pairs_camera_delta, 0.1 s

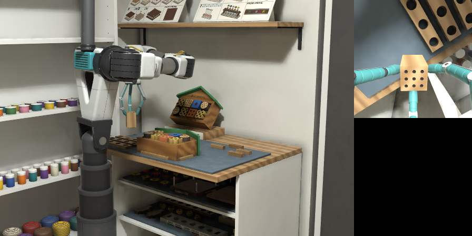R -224 -27 2434, -6 97 22, -96 -12 27, 45, tips 0 -29 199, 27 17 199, -22 13 199. Base. Camera 1370, 0 -98 -18

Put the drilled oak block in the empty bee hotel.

position x=+23 y=-36 z=-49 rotation rx=-0.1 ry=-6.4 rz=-1.1 grip=-14 thumb thumb_x=+0 thumb_y=+13 thumb_z=-3 index index_x=-16 index_y=-11 index_z=-5 middle middle_x=+15 middle_y=-9 middle_z=-4 | base forward=+0 left=+0 turn_left=+0.0
